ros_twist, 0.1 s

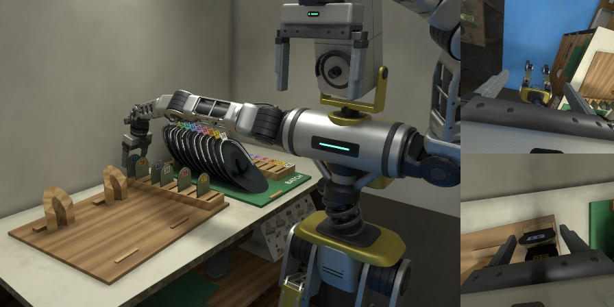R 41 -852 103, 3 -29 -96, -99 -11 0, 88. L 395 84 531, 0 0 -100, 0 -100 0, 110. Base. Camera 964 372 628, -74 -59 -31, -63 78 1

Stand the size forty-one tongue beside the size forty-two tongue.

right_twist: {linear: {x: 0.000, y: 0.000, z: 0.000}, angular: {x: 0.00, y: 0.00, z: 0.00}}
right_gripper: {position: 0.048}
left_twist: {linear: {x: 0.000, y: 0.000, z: 0.000}, angular: {x: 0.00, y: 0.00, z: 0.00}}
left_gripper: {position: 0.110}
cmd_vel: {linear: {x: 0.000, y: 0.000}, angular: {z: 0.00}}
